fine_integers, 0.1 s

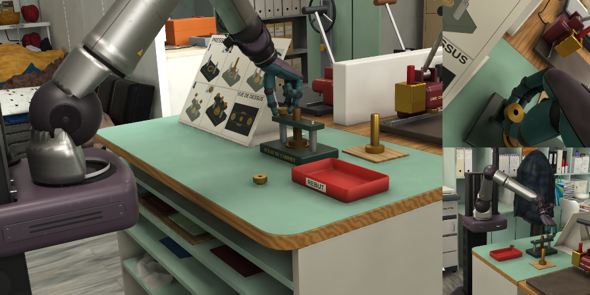R 600 235 108, -2 -1 -100, 98 17 -2, 21, tips 17 29 124, 23 65 124, 5 65 125, -10 41 62, -21 40 56. Camera -53 -908 382, 38 89 -27, 91 -41 -7
59959,23492,10771,-20140,-24016,324,2101,1705,2892,12397,2345,6461,12448,549,6526,12451,-979,4058,6248,-2087,3951,5635

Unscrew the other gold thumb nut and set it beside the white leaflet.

60063,23465,10873,-13027,-28540,114,612,1764,5408,11483,2172,5347,12159,565,5227,11957,-980,4062,5976,-2041,4010,5436
